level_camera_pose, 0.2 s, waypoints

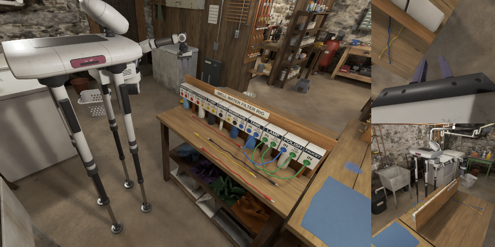R 21 451 1385, 16 99 0, -99 16 3, 30. Base. Camera 1625, 2 59 81, 100 -4 0
R505613596516599500401516503030 B500500500

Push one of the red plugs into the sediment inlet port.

R507613582524597502404524488030
